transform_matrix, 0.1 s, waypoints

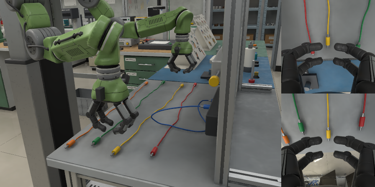R 398 -312 72, 0 0 -100, 100 -6 0, 22, tips 18 -19 130, 18 19 131, -18 19 131, -18 -19 131. L 429 305 71, 0 0 -100, -100 6 0, 22, tips 18 19 130, 18 -19 130, -18 -19 131, -18 19 131. Base. Camera 719 -853 395, -38 86 -33, 92 39 -5
right matrix: 0.055 0.998 -0.005 0.398 0.998 -0.055 -0.001 -0.312 -0.001 -0.005 -1.000 0.072; gripper: 0.022; thumb: 0.018 -0.019 0.130; index: 0.018 0.019 0.131; middle: -0.018 0.019 0.131; ring: -0.018 -0.019 0.131
left matrix: -0.061 -0.998 -0.003 0.429 -0.998 0.061 -0.001 0.305 0.001 0.003 -1.000 0.071; gripper: 0.022; thumb: 0.018 0.019 0.130; index: 0.018 -0.019 0.130; middle: -0.018 -0.019 0.131; ring: -0.018 0.019 0.131
base: 0.000 0.000 0.000

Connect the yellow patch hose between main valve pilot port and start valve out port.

right matrix: 0.053 0.999 -0.006 0.398 0.999 -0.053 -0.002 -0.312 -0.002 -0.005 -1.000 0.072; gripper: 0.023; thumb: 0.018 -0.019 0.131; index: 0.018 0.020 0.130; middle: -0.018 0.020 0.131
left matrix: -0.063 -0.998 -0.003 0.429 -0.998 0.063 0.001 0.304 -0.001 0.003 -1.000 0.071; gripper: 0.023; thumb: 0.018 0.019 0.131
